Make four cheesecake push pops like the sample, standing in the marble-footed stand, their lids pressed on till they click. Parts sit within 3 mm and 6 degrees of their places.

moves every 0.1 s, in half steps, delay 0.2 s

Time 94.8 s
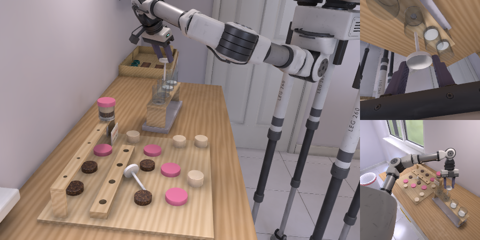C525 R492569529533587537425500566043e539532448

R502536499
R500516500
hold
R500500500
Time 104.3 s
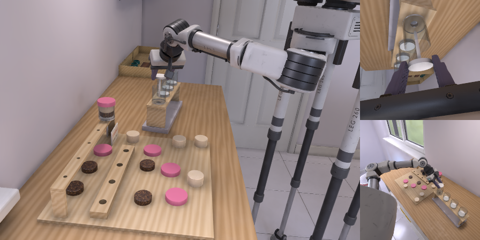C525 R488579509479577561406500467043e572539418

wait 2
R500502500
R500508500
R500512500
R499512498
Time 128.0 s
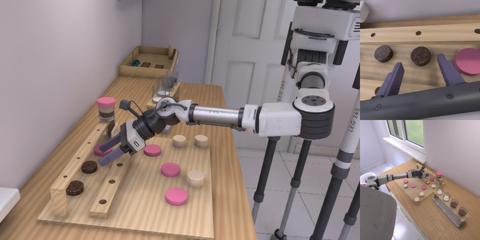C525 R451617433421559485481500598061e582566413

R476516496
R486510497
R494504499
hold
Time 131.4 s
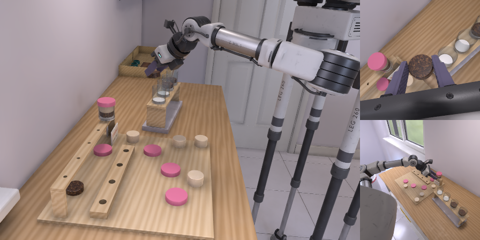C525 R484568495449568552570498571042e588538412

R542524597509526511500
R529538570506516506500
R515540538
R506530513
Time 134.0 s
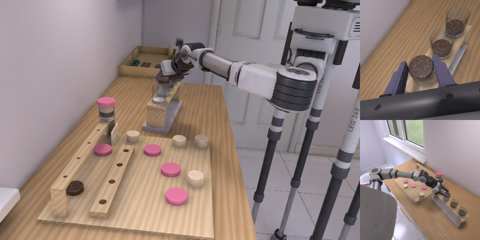C525 R490585530459559570586500551057e570551417

hold
hold
R501486497
R499474491
R494466466500498500500
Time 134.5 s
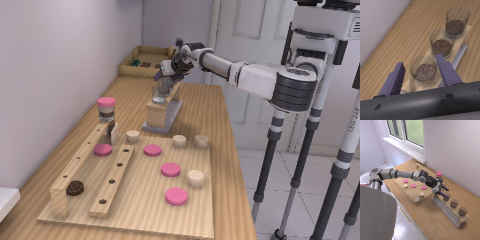C525 R490585530459559570586500551057e570551417

R487464437499494498504
R479476402498490497500
R474490376496486498500
R471504364496482498500
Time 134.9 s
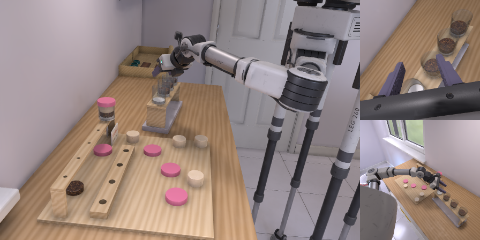C525 R488577517456560567584500554057e578550414

R468512361496478498500
R468522363498476497500
R468526363498476497500
R468528363497474499500
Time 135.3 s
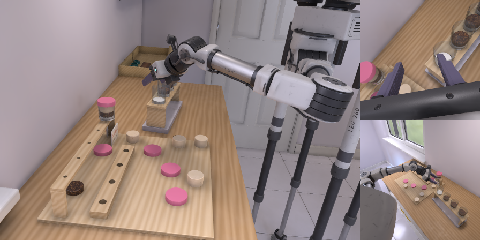C525 R482579491449562560576500565061e588553411

R467532362497472499500
R465536363498472501500
R464538365500472500500
R464540368501474502500
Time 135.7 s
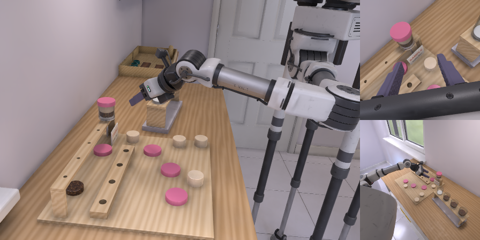C525 R475585462439563549563500578061e596557409

R464542368499474503500
R462546369501476504500
R460548373501478504500
R456554378502480503500
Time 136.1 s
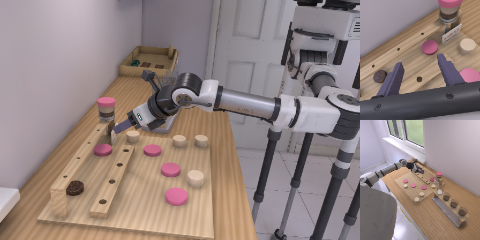C525 R467594434431562537547500588061e598563409

R454558386502482503500
R456560411501488504500
R459554438499494503500
R468542469
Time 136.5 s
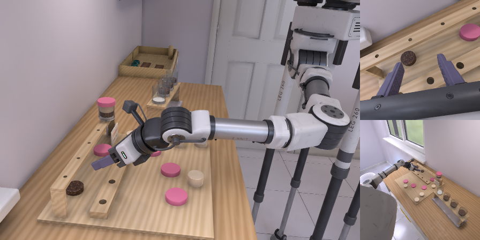C525 R458607409425560528535499594061e592571411

R477528491
R487514502
hold
hold
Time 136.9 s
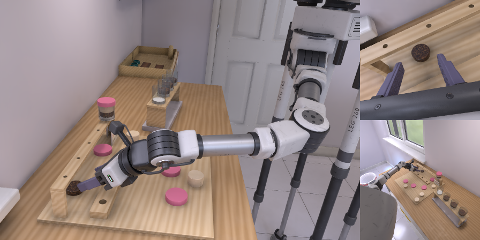C525 R452615403424559527534500594061e583576415

hold
hold
R481512508500498500500
R462526515
R456532517
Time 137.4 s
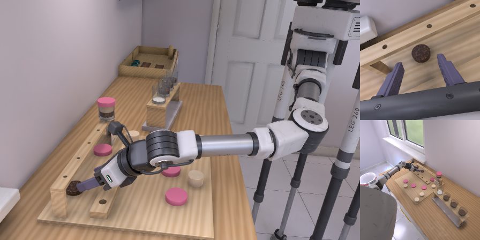C525 R452615403424559527533500594061e582576415

R461530514
R469524511
R477518508
R488510503
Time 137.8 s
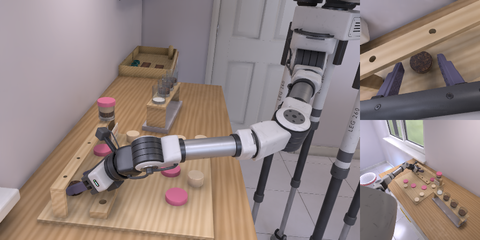C525 R443622407424560527533500594061e574578419

hold
R500500500
R500500500500500500475
hold
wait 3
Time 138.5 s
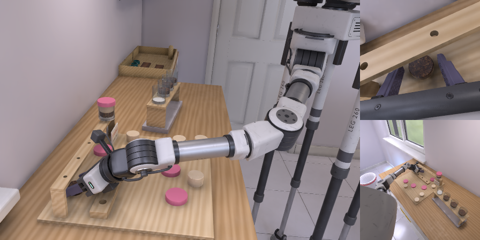C525 R441623408424560526533500594061e570579421

hold
hold
hold
hold
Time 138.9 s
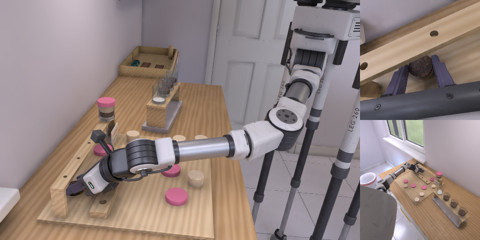C525 R441623408424560526533500594042e570579421

hold
R507488500
R519476500
R540460495
R555452497
R553456497501500497500
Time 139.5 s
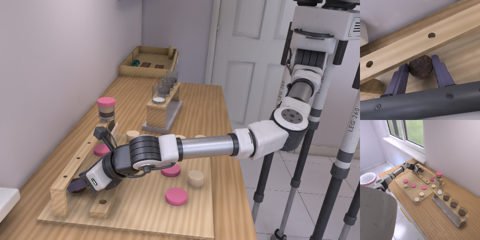C525 R443620407424560526533500595042e573578420

R537464498498500489500
R521470499492502474500
R513470498487502458500
R511468498483500449500
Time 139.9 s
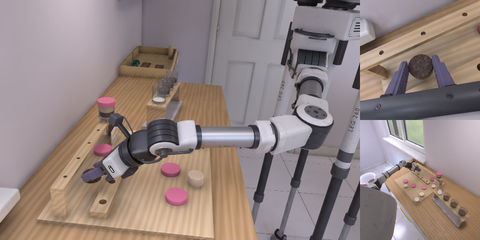C525 R453611406427564525532500595042e584572414

R509464496483500452500
R507456500487500466500
R508448509492500481500
R517432537500506493500
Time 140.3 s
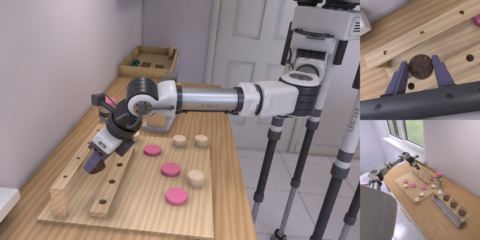C525 R455604406453586517533500594042e573554416

R526422569506514501500
R536422596509522506500
R542430611512526507500
R544440622515530509500
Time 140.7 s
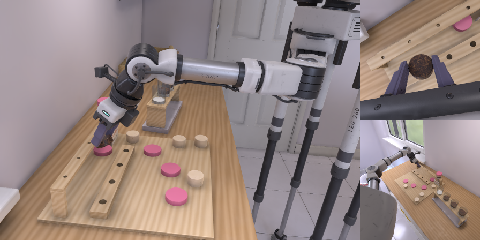C525 R459590415457588520539498592042e573544417

R546448628517532511500
R547454630517534515500
R546458632516534518500
R547464634516532518500
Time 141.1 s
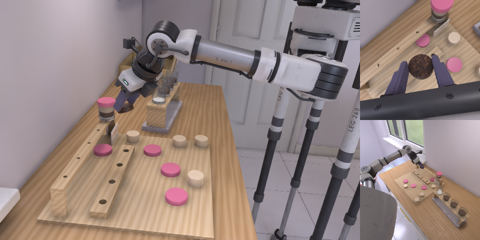C525 R469577441457582537558493581042e583542413

R550470635516530518500
R550474635518530520500
R549482633516526521500
R548494631515522519500
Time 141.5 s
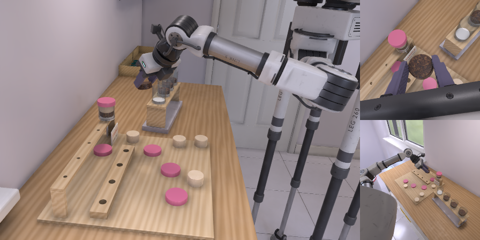C525 R479570469457572555575494566042e588547411

R546506625511518517500
R538524602508514512500
R527538573507508507500
R515538541505504504500
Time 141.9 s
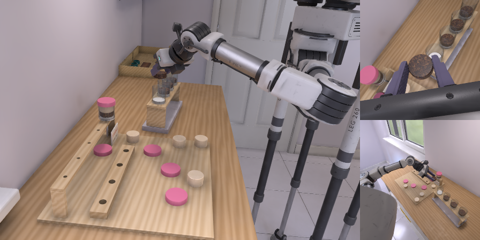C525 R489569495458561567584499554042e589554410

R507530517
R502516503
hold
hold
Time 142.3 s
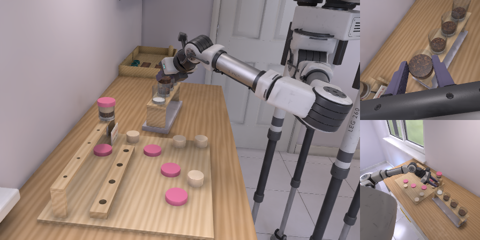C525 R492576503458558570586500552042e589559411

R487512520
R476522540
R474526541
R483522528
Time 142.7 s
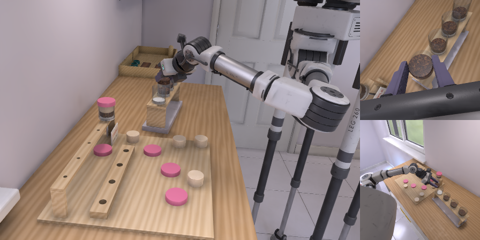C525 R491578506458558570586500551042e587559411

R493518514
R498516504
R500516500
R500512500
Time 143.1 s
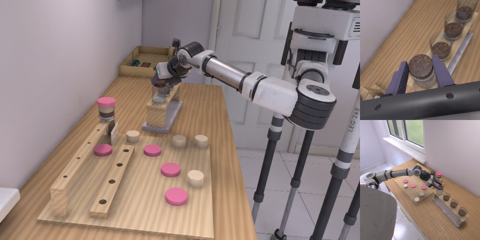C525 R487583511458558570586500551042e581559413

R500506500
hold
hold
hold
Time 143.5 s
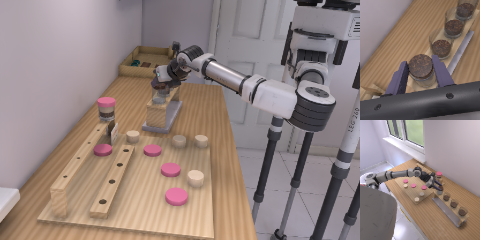C525 R487585511458558570586500551042e581561413

R500500500499500498515
hold
hold
hold
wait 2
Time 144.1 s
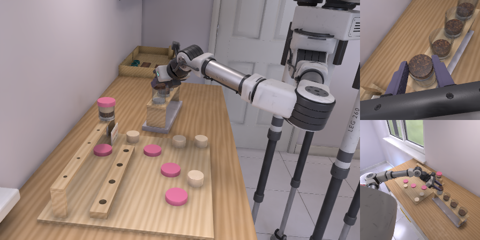C525 R487585511459559569586499551042e581560413

hold
hold
hold
R502490499
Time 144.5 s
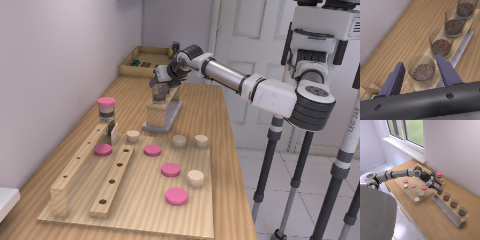C525 R487585511459559569586500551057e581560413

R504480495498500501504
R511480481492500495500
R521492462485502491500
R533518438467502483500
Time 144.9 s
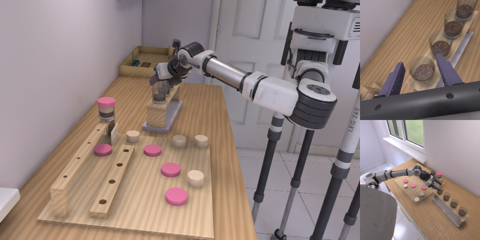C525 R488582510459560569586500551057e581559413

R546544420453504476500
R551562414443506468500
R551570414439506466500
R550578415436506465500
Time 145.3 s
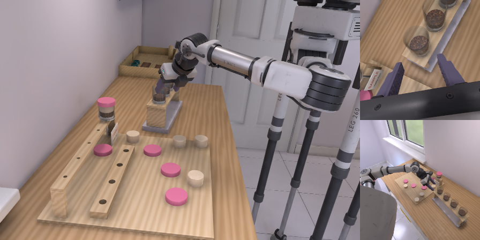C525 R496588496470581551587501549061e585548412

R547580419439506466500
R538576434450506471500
R526570452465504480500
R514552474481502489500
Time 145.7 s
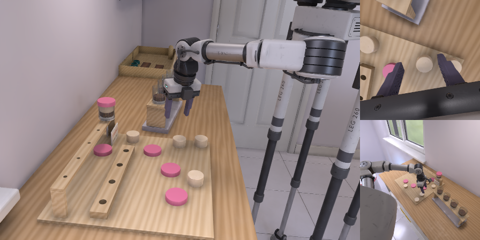C525 R506604479493599512590500545061e581531416

R507534488
R503516498
hold
hold
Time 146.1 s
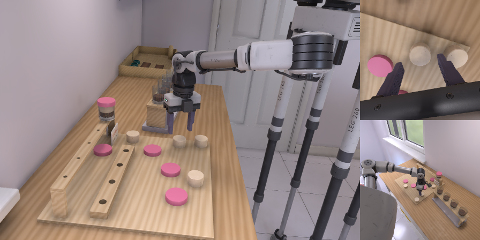C525 R509614474501600500590499543061e576530418

hold
R498522501
R498544501
R498546501502500499500
R498534501
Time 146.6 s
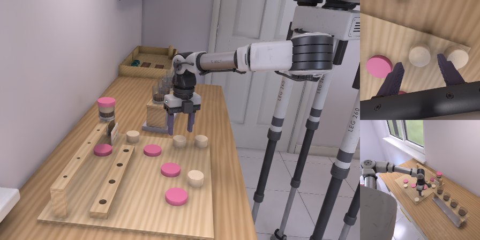C525 R509615474501600500590499543061e575531418

R500518500
R500506500
hold
R500500500500500500476
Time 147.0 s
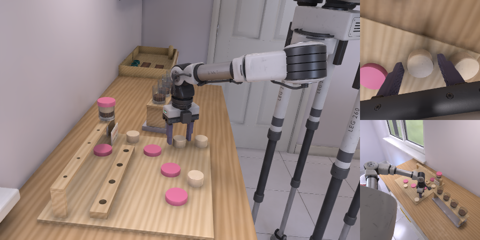C525 R509623474501600501590499543061e573535418

hold
hold
hold
hold
hold
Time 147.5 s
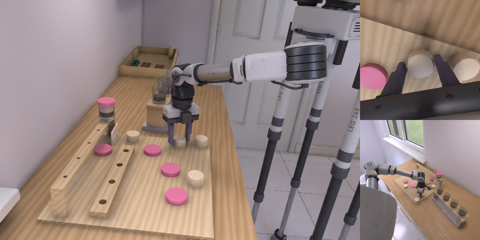C525 R509623474501600501590499543045e573535418

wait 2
R500488500
R499470503
R498444508
R499422520
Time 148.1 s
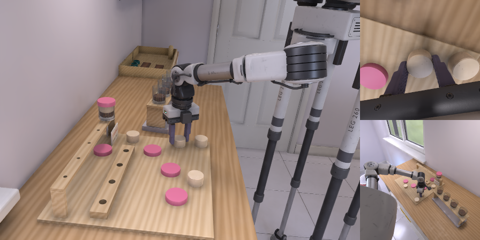C525 R509622474501600501590499543043e574535418

R496406541
R492400565500500500500e475470521
R490406583e455484530
R488418594e444482539
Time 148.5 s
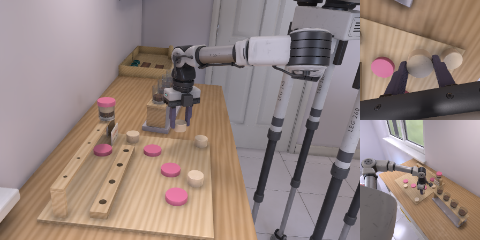C525 R508607479501600501590499543043e574527420

R487430604e430496546
R487438611e422502553
R487448616e423492565
R487454619e424484578
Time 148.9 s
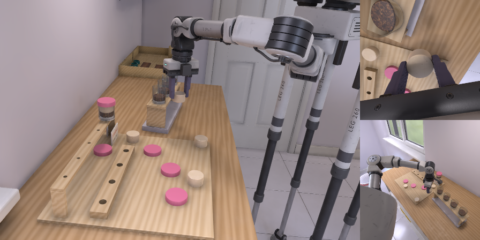C525 R506589498501600500590499543043e562524428

R485460620e423504579
R486466621e426506587
R486476624e434496596
R486480624
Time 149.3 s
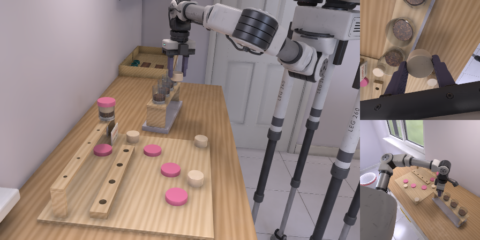C525 R503578523501600500590499544043e546523444

R486490624
R486500617
R489514596
R491522570
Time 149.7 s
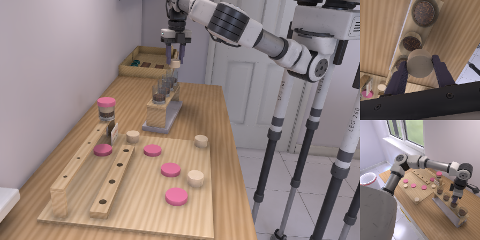C525 R500574549502600500590499544043e533521466

R495526539
R497524517
R498514504
R500504500
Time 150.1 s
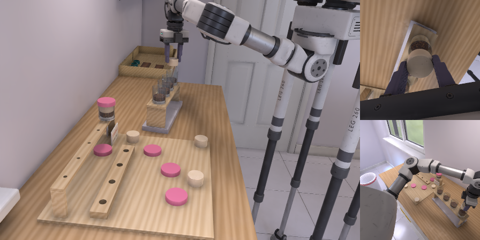C525 R498579565501600500590499543043e527524480

hold
hold
R502516499
R502532499
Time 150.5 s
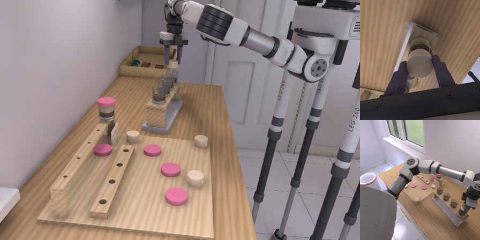C525 R498580565501600500590499543043e527524480

R502536499
R500528500
R500514500
hold
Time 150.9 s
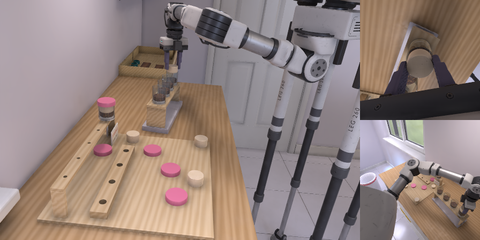C525 R498586565501600500590499543043e527526480

hold
R500500500500500500513
hold
hold
hold
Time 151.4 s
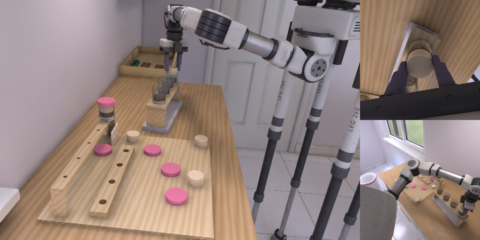C525 R498587565501600500590499543043e526527479

hold
hold
hold
R501490497
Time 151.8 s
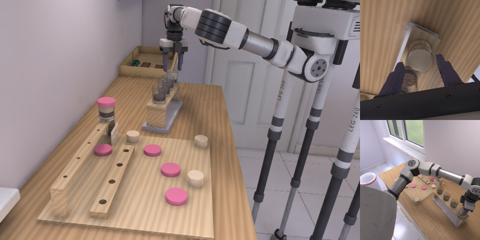C525 R498587565501600500590499543056e526527479

R502478492
R510472472
R519474445500500500504
R528484412
R536494388
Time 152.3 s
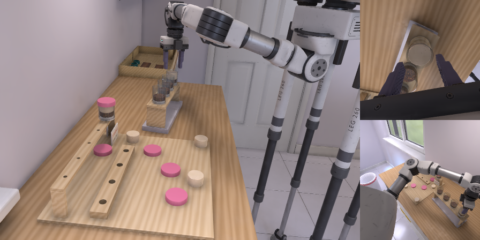C525 R499584563501600500590499543056e528525477

R540508376500500500500
R542516374
R542524374
R540530376
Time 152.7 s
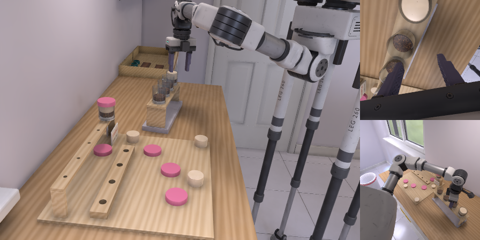C525 R506582541500600500590500543060e537523456

R540536376
R541540377e595536407
R541546380
R538552382
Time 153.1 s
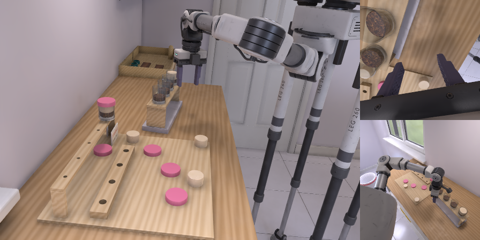C525 R515587515500600501590500543060e554527433

R536560388
R534566399
R526568423
R517564449
